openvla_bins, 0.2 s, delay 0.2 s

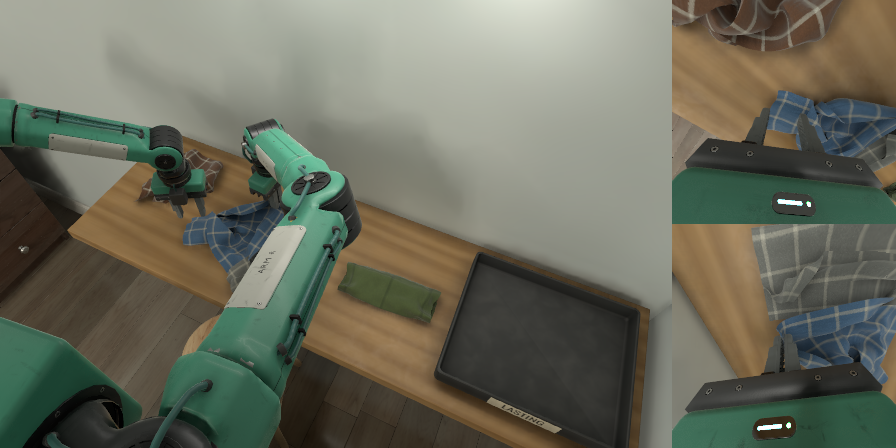R -148 -55 1136, 1 60 80, -51 69 -51, 3. L -347 -30 1104, 0 60 80, 100 -8 5, 42. Base. Camera 927, 0 -60 -80

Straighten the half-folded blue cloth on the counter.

128 128 128 128 128 128 12 128 128 128 128 128 128 97 128 128 128
